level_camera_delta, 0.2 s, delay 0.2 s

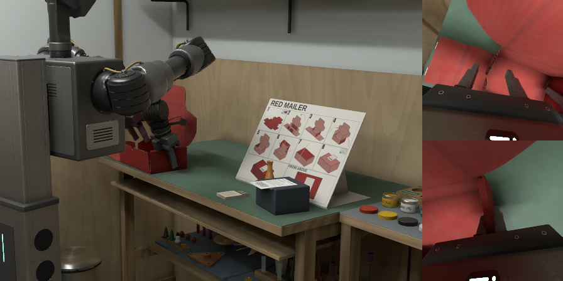R -135 506 2187, 27 94 20, 61 0 -80, 9. L -267 444 2363, 39 86 33, 68 -3 -73, 59. Base. Camera 530, 0 19 98, 100 0 0

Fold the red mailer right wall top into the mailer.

R503504500500500499496 L492480498466418506512 B500500500
